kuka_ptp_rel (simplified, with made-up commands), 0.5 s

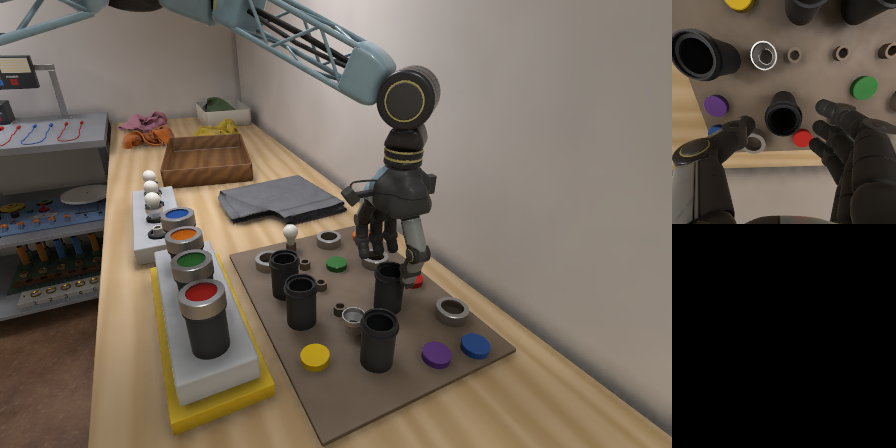R joints 16 71 -66 95 -108 -66 49, 451 -597 914, 0 0 -100, 88 47 0, 79, tips 0 -52 176, 30 50 178, 0 50 178, -30 50 178. Torso joints 583. Camera -123 -554 1279, 88 9 -46, 11 -99 2

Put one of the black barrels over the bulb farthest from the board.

PTP_REL {A1 0.70, A2 2.05, A3 2.00, A4 -0.13, A5 2.12, A6 2.00, A7 -0.90}
GRIP(43.9)
SET_thumb({thumb_x 0.0, thumb_y 17.5, thumb_z 0.1})
SET_index({index_x 0.0, index_y -18.0, index_z 0.1})
SET_middle({middle_x 0.0, middle_y -18.0, middle_z 0.0})
SET_ring({ring_x 0.0, ring_y -18.0, ring_z 0.1})
